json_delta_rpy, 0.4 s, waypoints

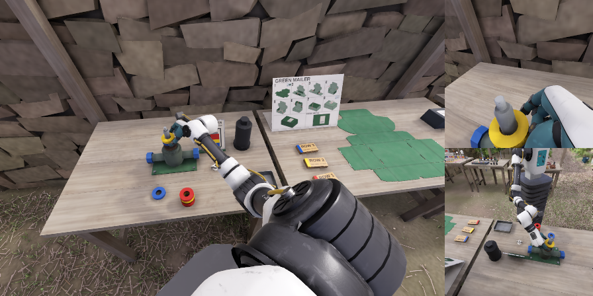R 624 -309 161, 33 63 -71, 89 -47 0, 33, tips 15 13 124, 15 78 126, 6 44 69, -10 40 61, -21 39 55. Head -45 47. Camera 51 -61 737, 47 -48 -74, -71 -70 0

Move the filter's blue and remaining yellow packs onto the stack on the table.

{"arm": {"position": {"x": -1.1, "y": 1.2, "z": 86.1}, "rotation": {"roll": 0.4, "pitch": -0.4, "yaw": 0.0}, "grip": 0.20, "thumb": {"thumb_x": 1.0, "thumb_y": 17.7, "thumb_z": -2.1}, "index": {"index_x": 1.9, "index_y": -19.6, "index_z": -3.2}, "middle": {"middle_x": 0.0, "middle_y": 0.0, "middle_z": -3.9}, "ring": {"ring_x": 0.0, "ring_y": 0.9, "ring_z": -3.7}, "little": {"little_x": -0.2, "little_y": 0.9, "little_z": -2.6}}, "head": {"pan": 0.1, "tilt": 0.0}}
